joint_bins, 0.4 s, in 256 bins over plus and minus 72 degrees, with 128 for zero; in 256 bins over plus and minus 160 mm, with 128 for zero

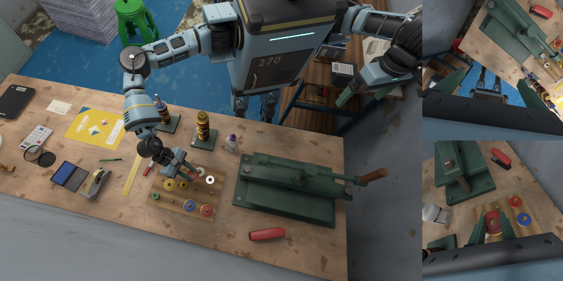R joints 107 82 -121 88 -40 47 -77, 447 -458 164, 40 59 -70, 83 -56 1, 28. L joints 120 14 -75 74 -71 116 -112, 427 61 495, 0 0 -100, 0 -100 0, 110. Torso joints 521. Base. Camera 694 -418 985, -42 7 -91, 20 98 -1

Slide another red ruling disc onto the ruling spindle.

134 154 140 144 114 154 129 47 128 128 128 128 128 128 128 255 128 128 128 128
